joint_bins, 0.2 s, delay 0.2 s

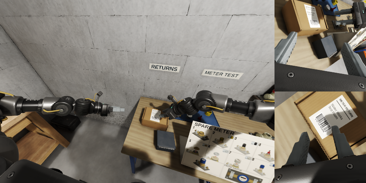R joints 88 28 -105 100 -38 -7 -89, 574 -54 195, 25 54 -80, 91 -40 1, 41. L joints 85 73 -114 128 -3 -3 -68, 479 224 274, 49 -76 -42, -50 -64 59, 79. Torso joints 845. Base. Head 14 39. Camera 133 21 732, 75 19 -63, 25 -97 0

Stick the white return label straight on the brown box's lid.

134 159 132 149 142 134 124 185 130 128 129 129 126 127 130 184 125 128 128 128 128 128
